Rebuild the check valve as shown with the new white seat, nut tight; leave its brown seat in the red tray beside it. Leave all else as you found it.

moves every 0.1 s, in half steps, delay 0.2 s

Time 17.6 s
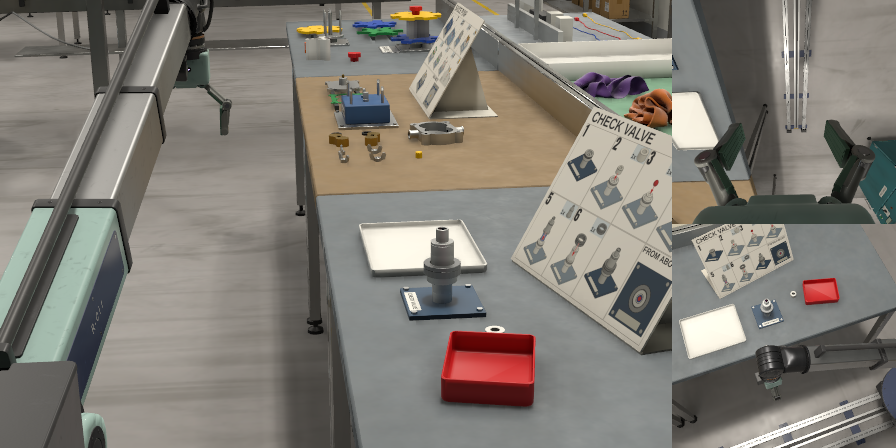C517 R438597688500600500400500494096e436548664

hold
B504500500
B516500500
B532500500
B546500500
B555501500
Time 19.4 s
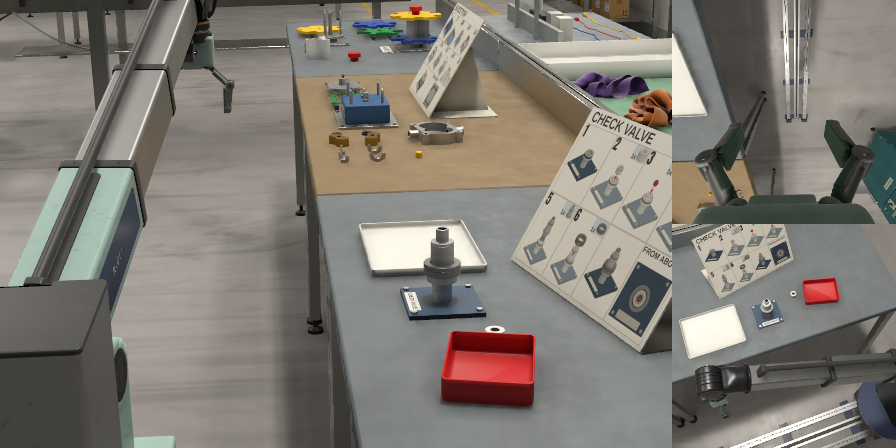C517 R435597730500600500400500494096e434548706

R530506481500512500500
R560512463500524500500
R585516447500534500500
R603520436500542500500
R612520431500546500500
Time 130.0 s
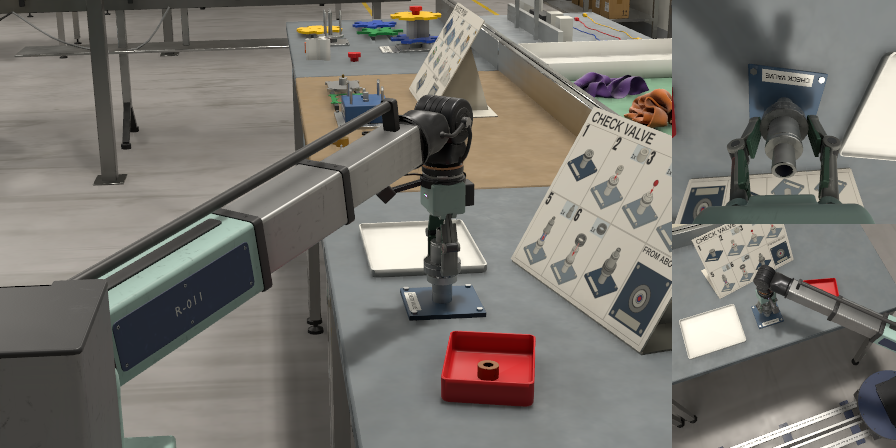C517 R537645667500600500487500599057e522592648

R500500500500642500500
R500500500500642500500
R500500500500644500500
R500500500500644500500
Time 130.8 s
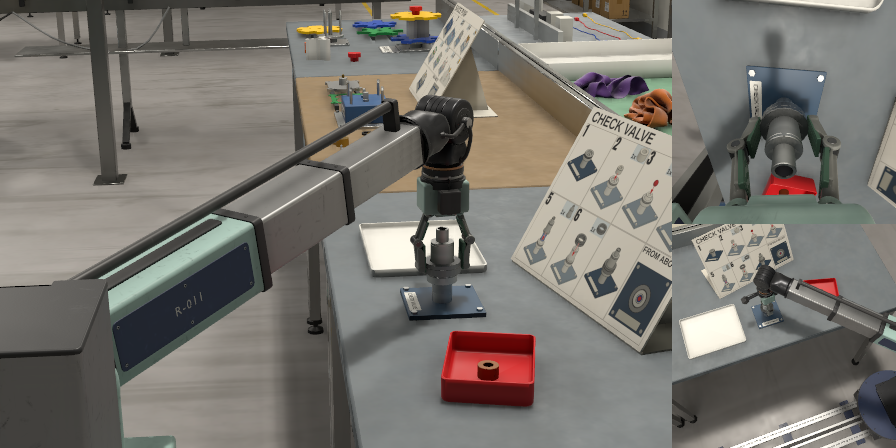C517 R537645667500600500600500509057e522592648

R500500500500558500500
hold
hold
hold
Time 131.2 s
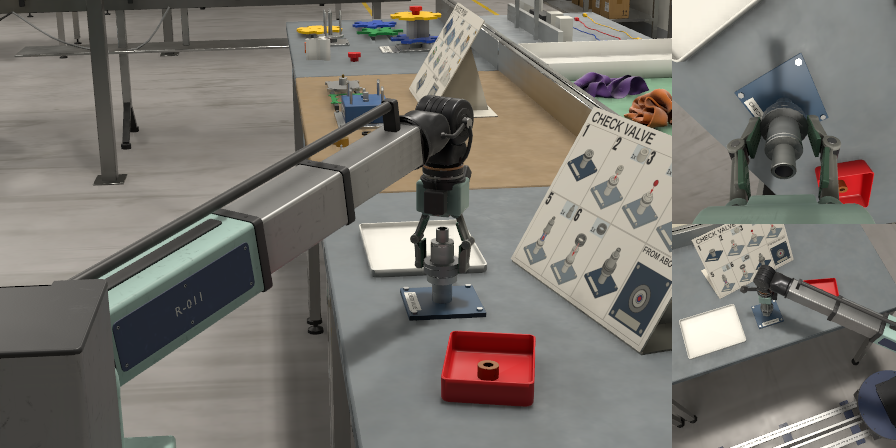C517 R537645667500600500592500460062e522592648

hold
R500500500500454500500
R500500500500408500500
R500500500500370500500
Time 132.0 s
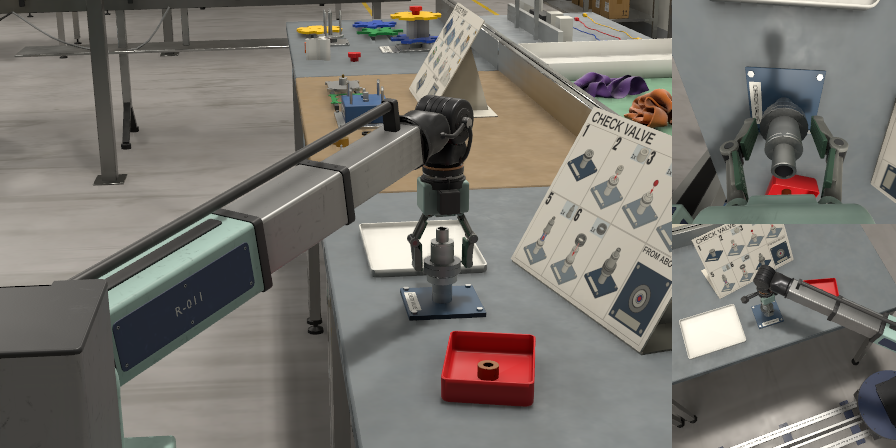C517 R537645667500600500597500526068e522592648

R500500500500352500500
R500500500500352500500
R500500500500354500500
R500500500500354500500
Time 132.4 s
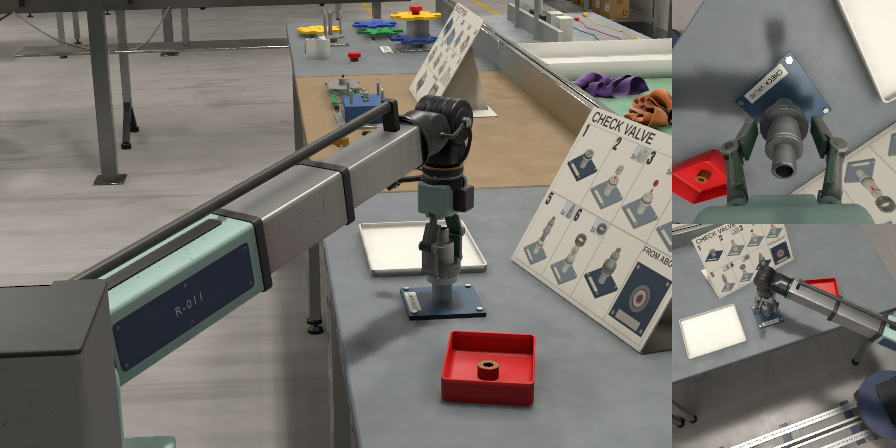C517 R537645667500600500545500589068e522592648

R500500500500354500500
R500500500500354500500
R500500500500354500500
R500500500500352500500
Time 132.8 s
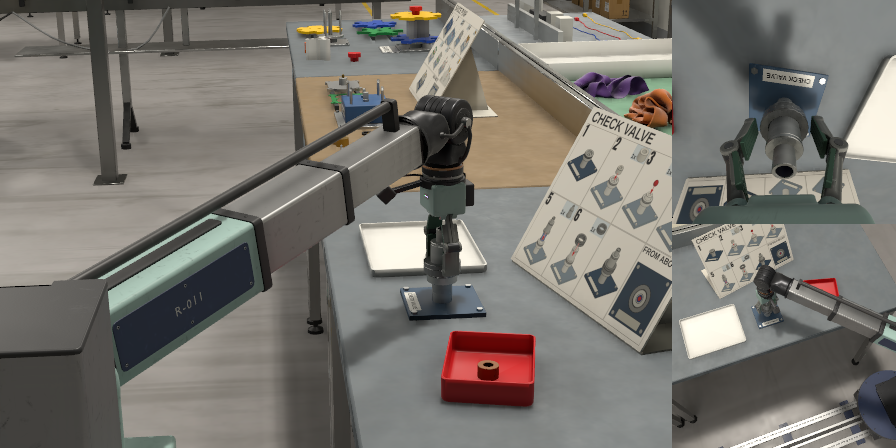C517 R537645667500600500465500594068e522592648

R500500500500352500500
R500500500500352500500
R500500500500354500500
R500500500500354500500
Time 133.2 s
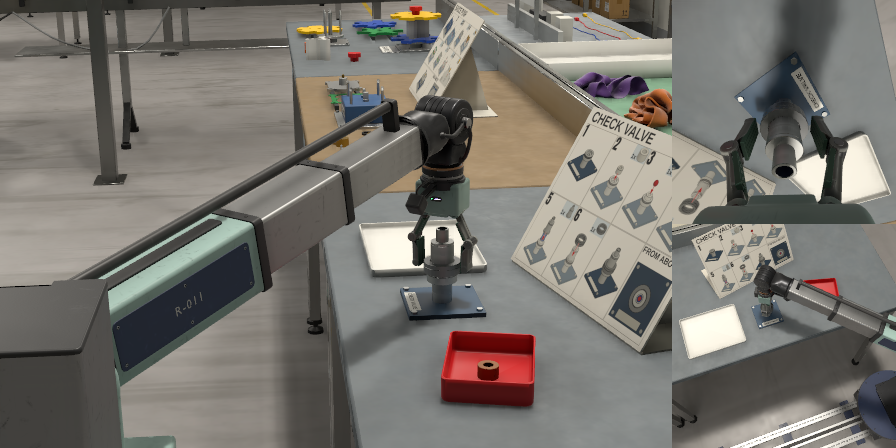C517 R537645667500600500407500537068e522592648

R500500500500354500500
R500500500500354500500
R500500500500352500500
R500500500500352500500
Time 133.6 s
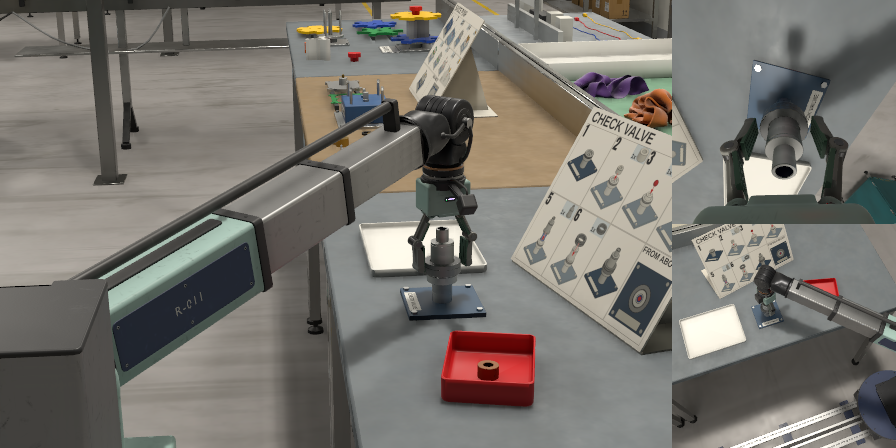C517 R537645667500600500410500456068e522592648

R500500500500352500500
R500500500500354500500
R500500500500354500500
R500500500501354499500
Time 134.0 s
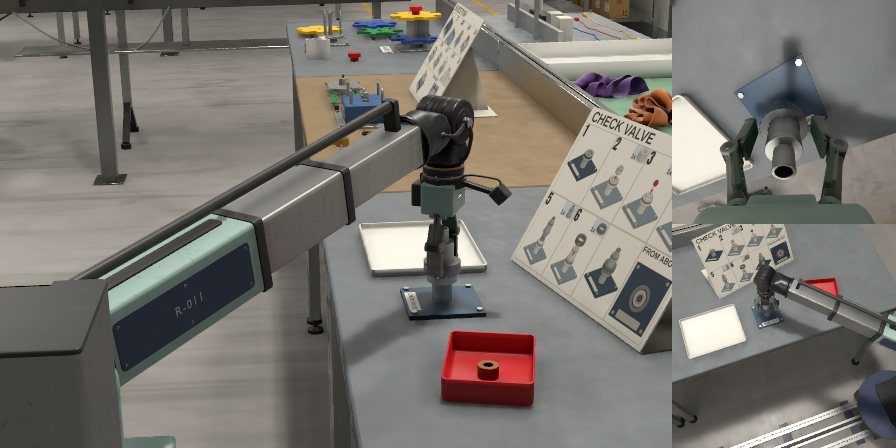C517 R537645667499600500473500404068e522592648

R500500500501360499500
R500500500500400500500
R500500500500444500500
hold
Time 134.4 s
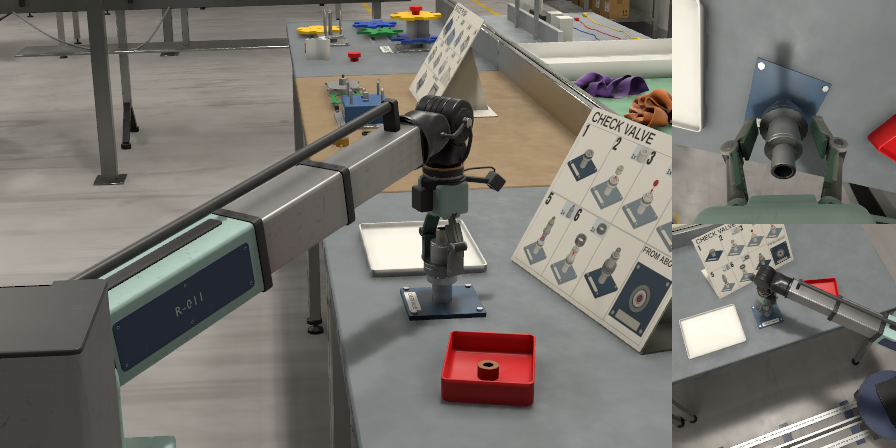C517 R537645667500600500551500414068e522592648

hold
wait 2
R500500500500500500460
R500500500500500500460
R500500500500500500460
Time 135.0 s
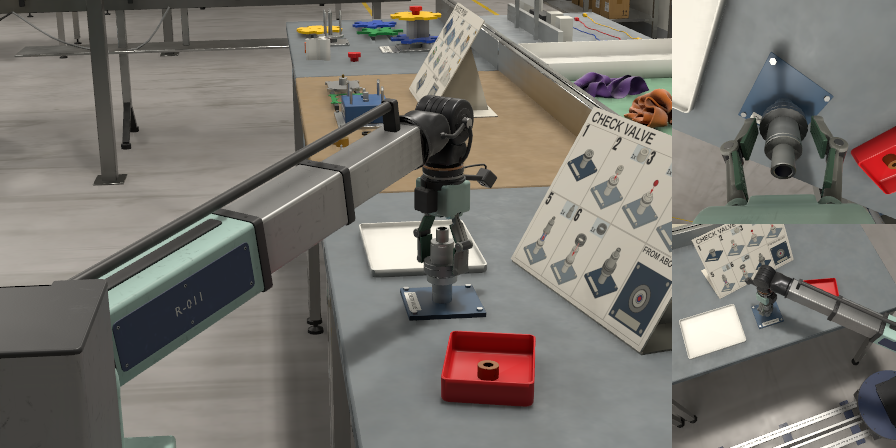C517 R537645667500600500563500423068e522592648

R500500500500500500460
R500500500500500500490
R500500500500500500490
R500500500500524500490
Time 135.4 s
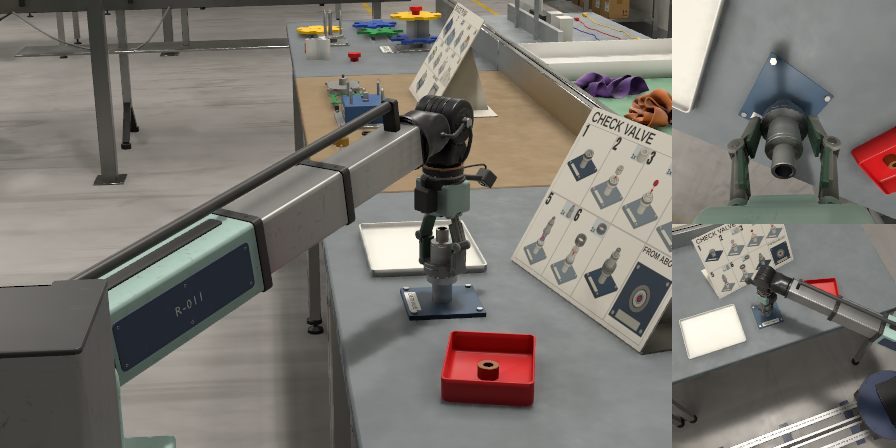C517 R537645667500600500564500423058e522592648

R500500500500568500500
R500500500500608500500
R500500500500630500500
R500500500500638500500
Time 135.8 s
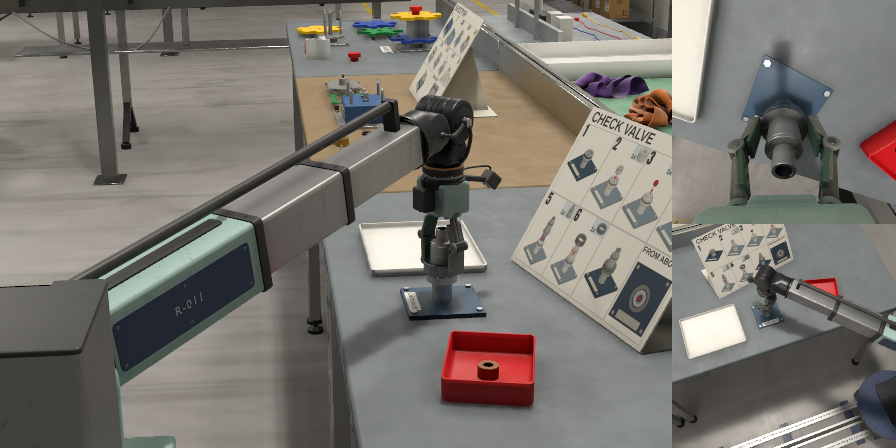C517 R537645667500600500547500412058e522592648

R500500500500640500500
R500500500500642500500
R500500500500642500500
R500500500500642500500
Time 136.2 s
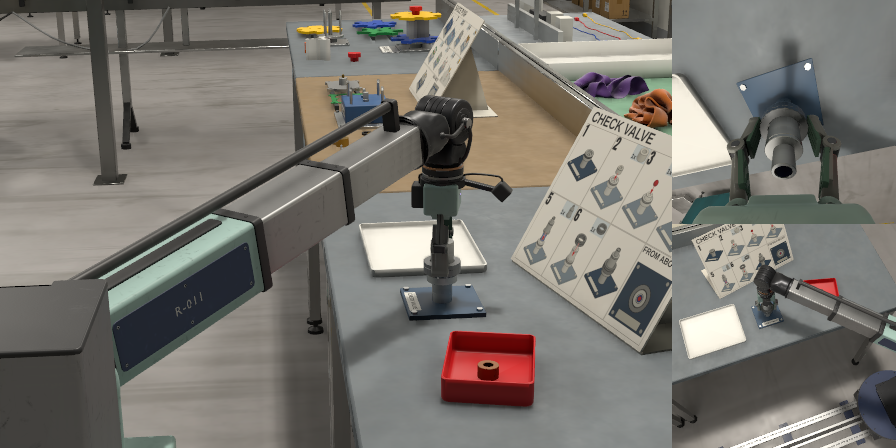C517 R537645667500600500471500404058e522592648

R500500500500642500500
R500500500500642500500
R500500500500642500500
R500500500500642500500
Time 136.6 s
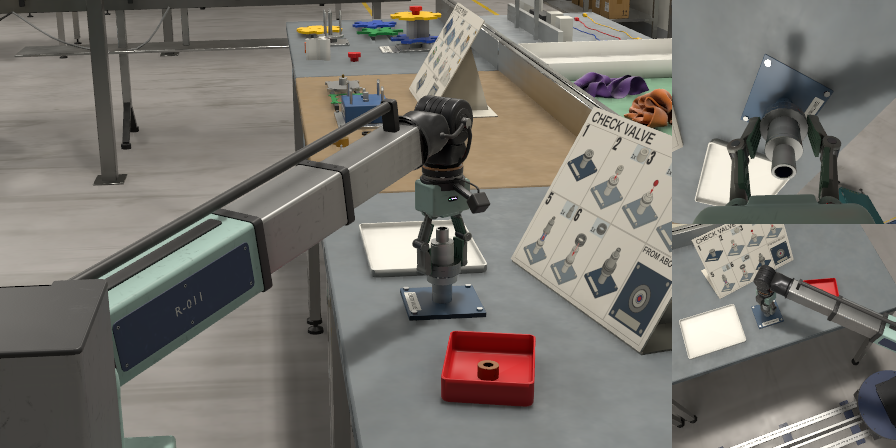C517 R537645667500600500411500454058e522592648

R500500500500642500500
R500500500500642500500
R500500500500642500500
R500500500500642500500
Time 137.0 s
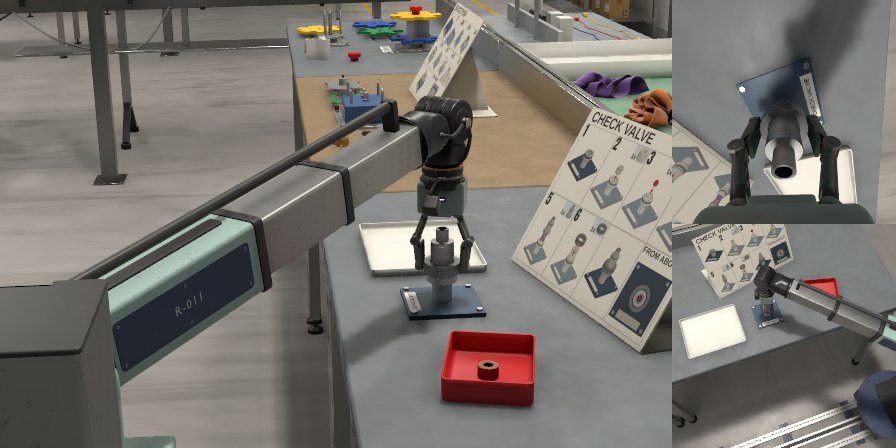C517 R537645667500600500405500532058e522592648

R500500500500642500500
R500500500500642500500
R500500500500644500500
R500500500500644500500
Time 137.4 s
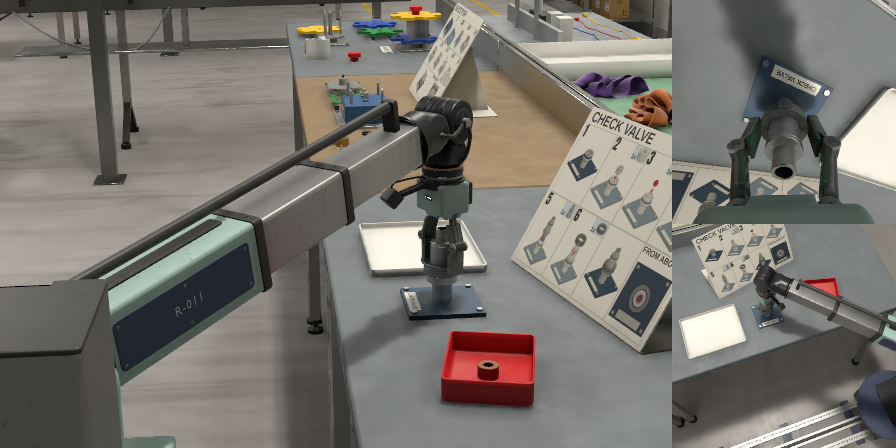C517 R537645667500600500458500591058e522592648

R500500500500642500500
R500500500500642500500
R500500500500642500500
R500500500500642500500
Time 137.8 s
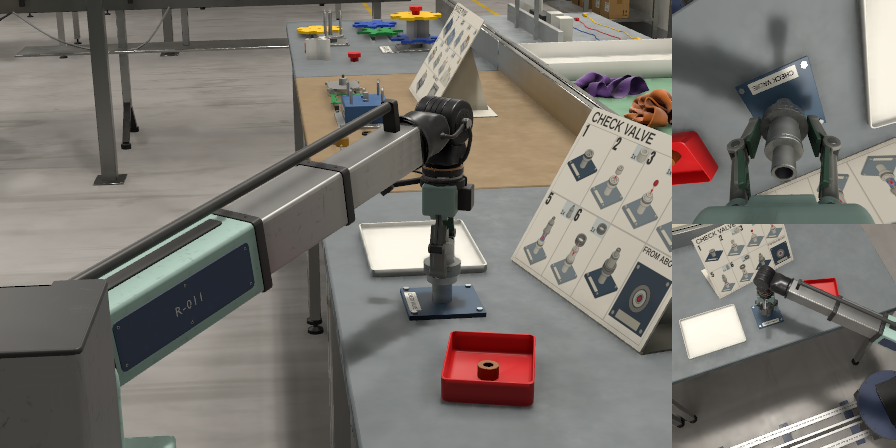C517 R537645667500600500537500593058e522592648

R500500500500642500500
R500500500500642500500
R500500500500642500500
R500500500500630500500
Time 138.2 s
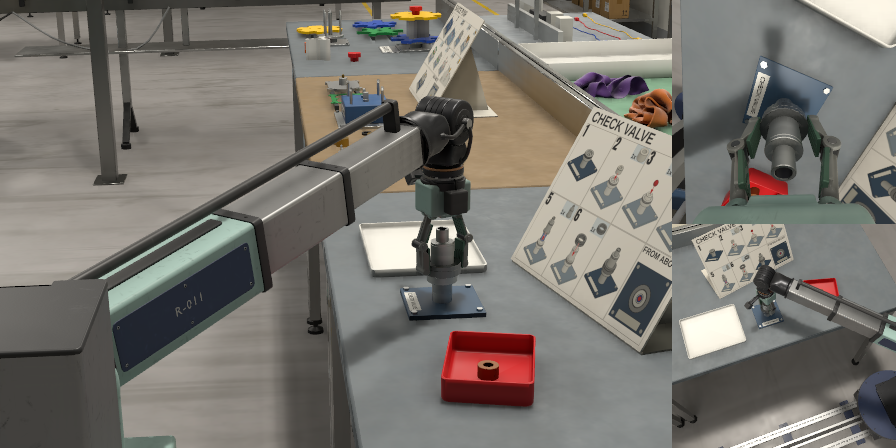C517 R537645667500600500592500538058e522592648

R500500500500608500500
R500500500500574500510
R500500500500542500500
hold
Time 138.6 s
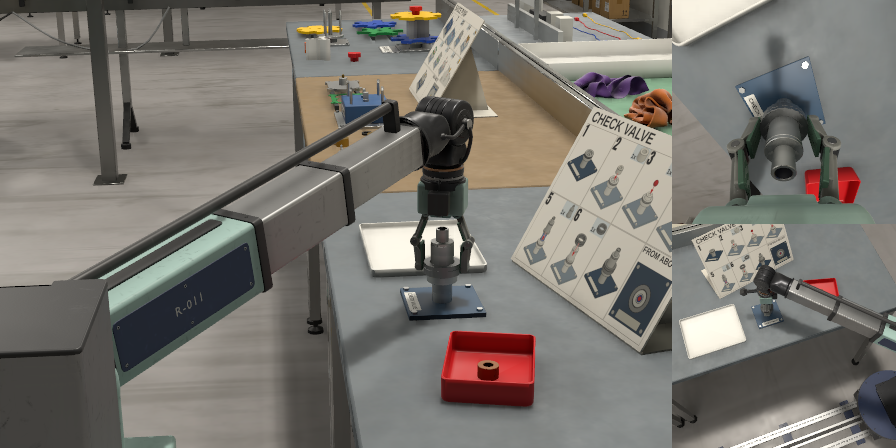C517 R537645667500600500595500469058e522592648

hold
hold
hold
hold
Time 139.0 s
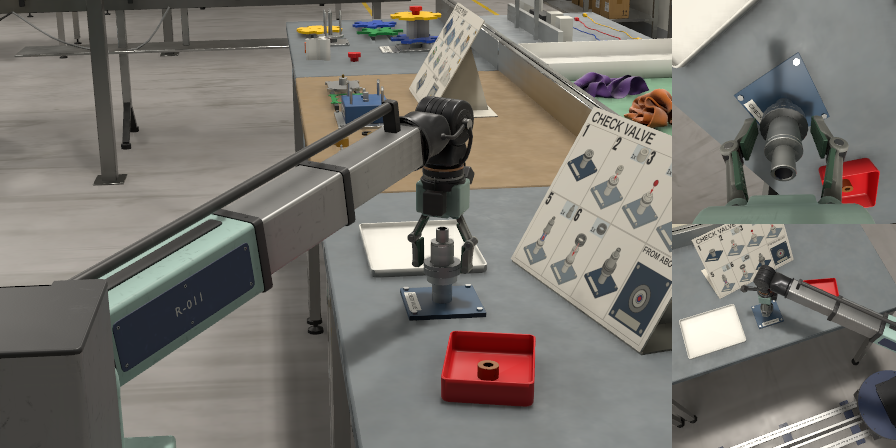C517 R537645667500600500591500458068e522592648

hold
R500500500500458500500
R500500500500414500500
R500500500500380500500
R500500500500370500500
R500500500500366500500
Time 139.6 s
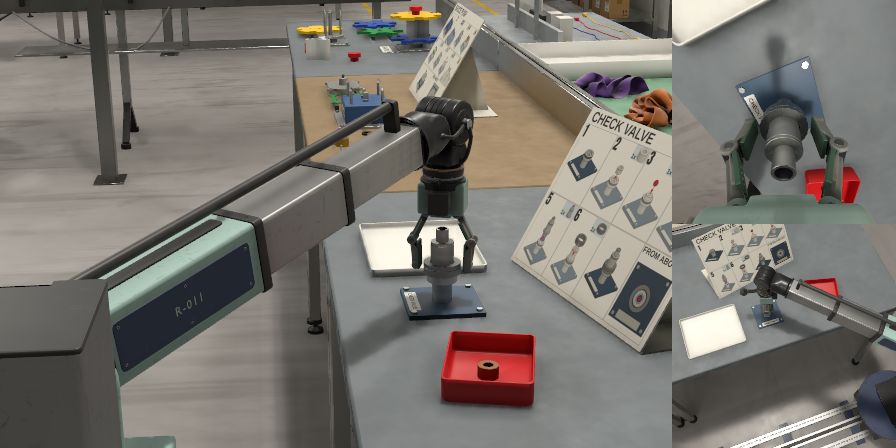C517 R537645667500600500599500484068e522592648

R500500500500366500500
R500500500500364500500
R500500500500366500500
R500500500500364500500
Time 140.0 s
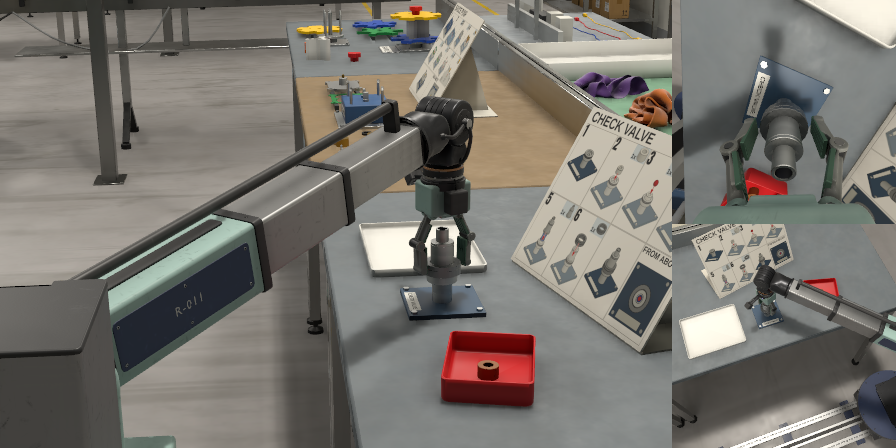C517 R537645667500600500583500556068e522592648

R500500500500366500500
R500500500500364500500
R500502500500366500500
R500502500500364500500
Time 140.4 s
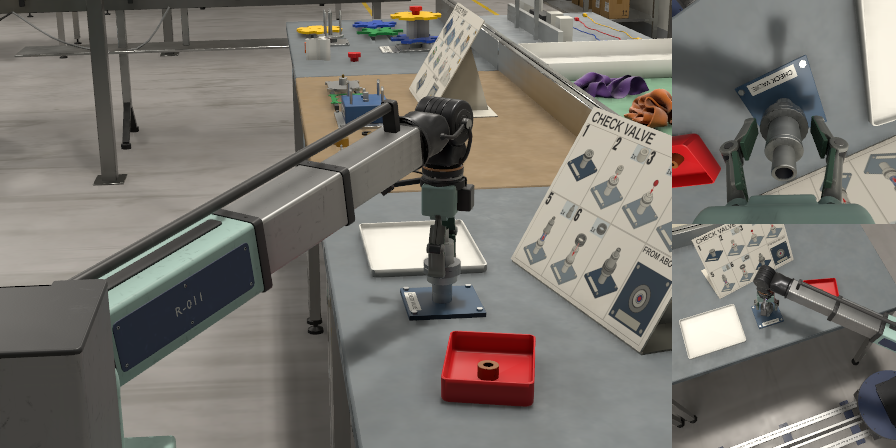C517 R537645667500600500521500598068e522592648

R500502500500366500500
R500500500500366500500
R500500500500366500500
R500500500500364500500
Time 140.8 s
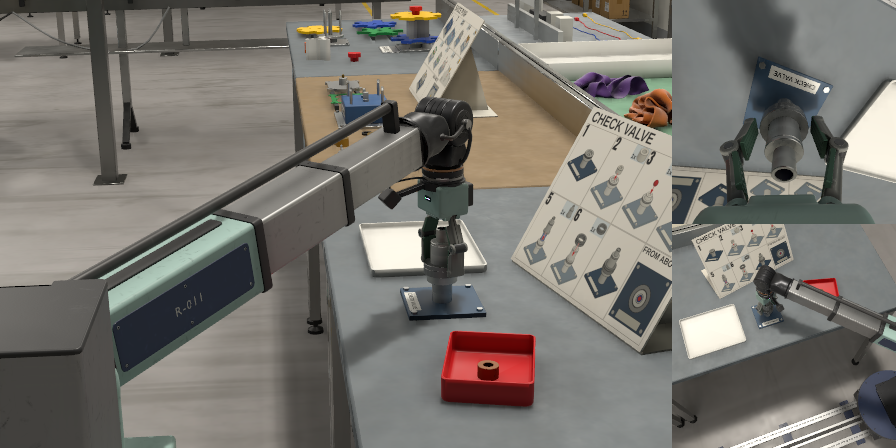C517 R537646667500600500447500585068e522592648

R500500500500364500500
R500500500500364500500
R500500500500366500500
R500500500500366500500
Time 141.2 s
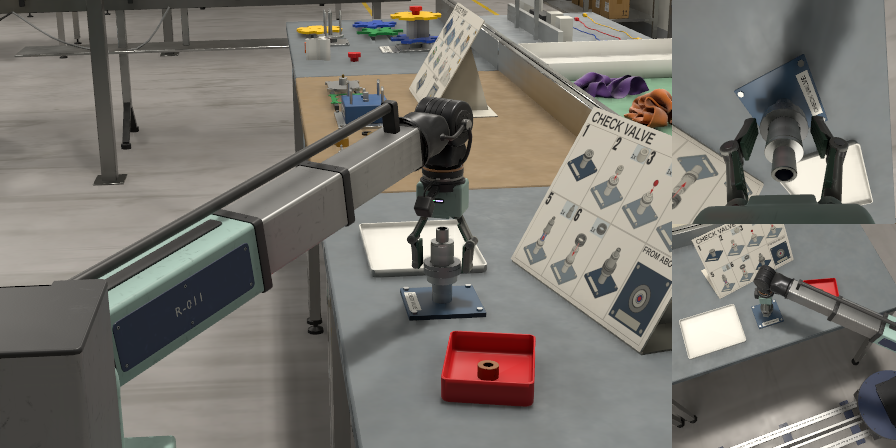C517 R537646667500600500403500525068e522592648

R500500500500366500500
R500500500500364500500
R500500500500372500500
R500500500500408500500
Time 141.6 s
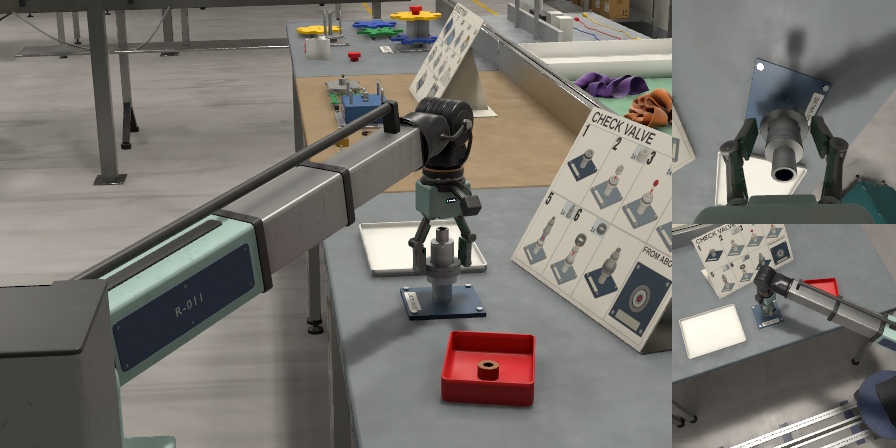C517 R537646667500600500413500451068e522592648

R500500500500448500500
hold
hold
hold
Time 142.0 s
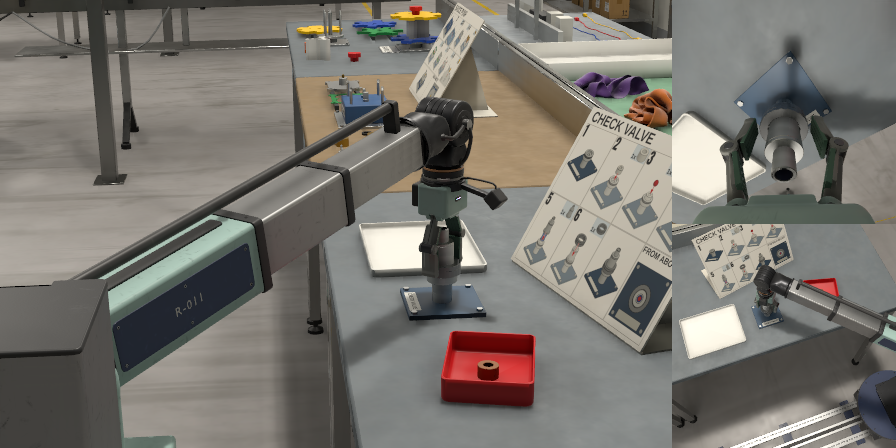C517 R537646667500600500447500415068e522592648

hold
R500500500500502500460
R500500500500502500460
R500500500500500500460
R500500500500500500460
R500500500500500500490
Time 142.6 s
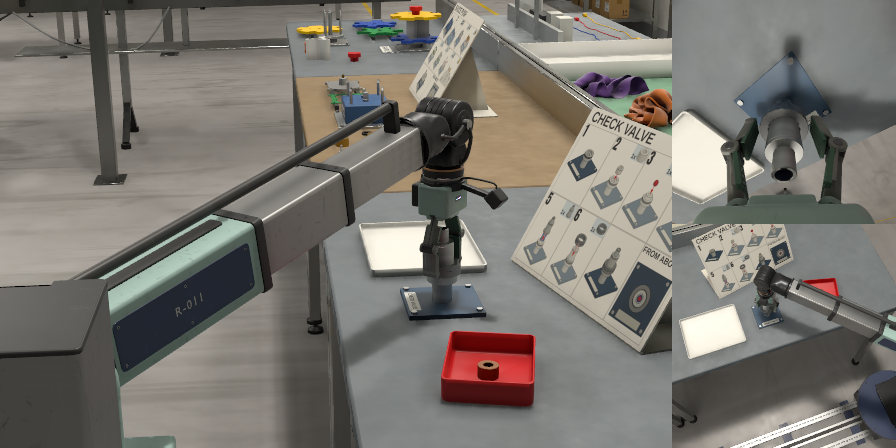C517 R537646667500600500448500415060e522592648

R500500500500500500490
R500500500500522500490
R500500500500564500500
R500500500500602500500
R500500500500624500500
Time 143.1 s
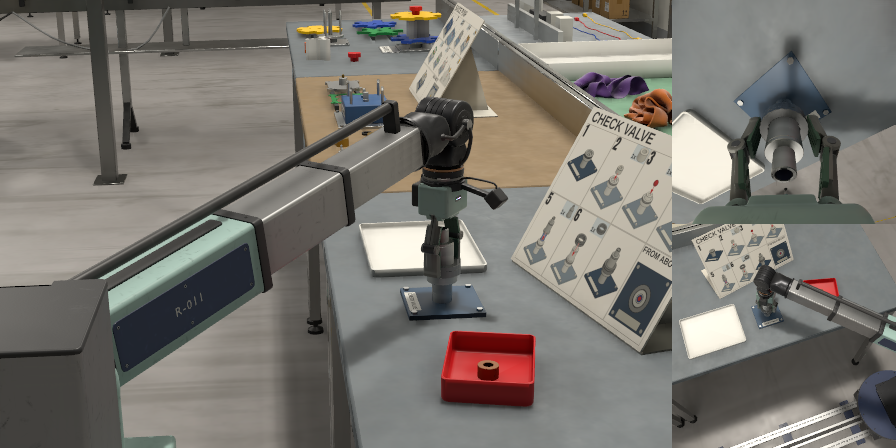C517 R537646667500600500446500416057e522592648

R500500500500632500500
R500500500500634500500
R500500500500634500500
R500500500500634500500
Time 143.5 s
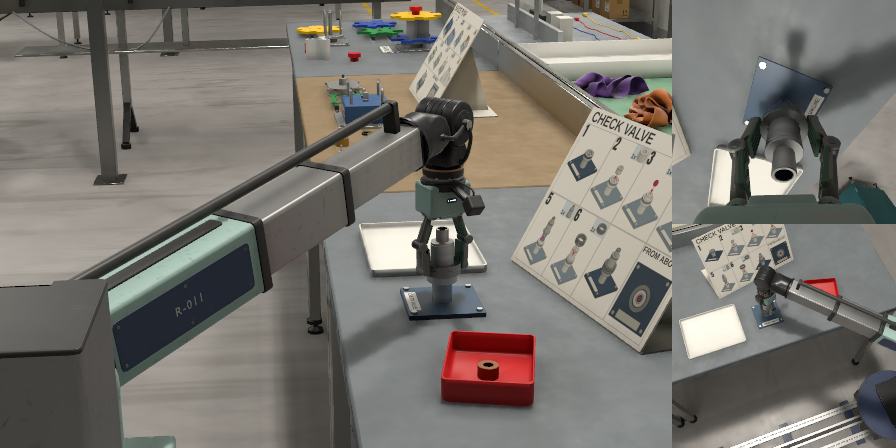C517 R537646667500600500407500463057e522592648

R500500500500636500500
R500500500500636500500
R500500500500636500500
R500500500500634500500
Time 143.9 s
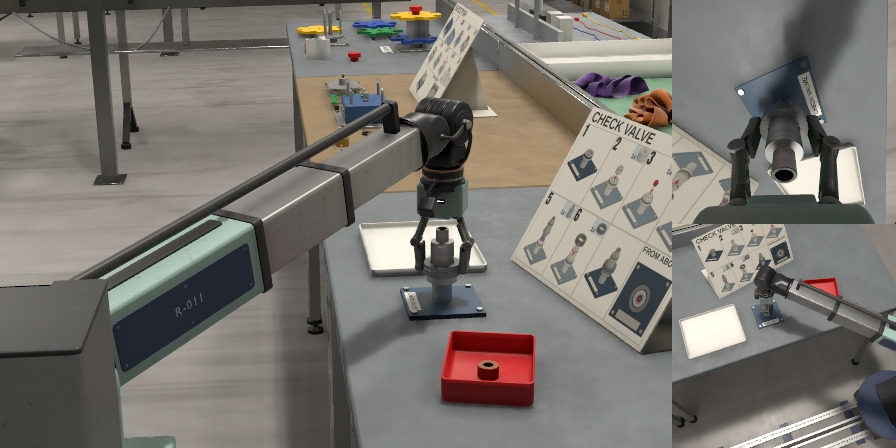C517 R537646667500600500407500537057e522593648

R500500500500634500500
R500500500500634500500
R500500500500636500500
R500500500500636500500
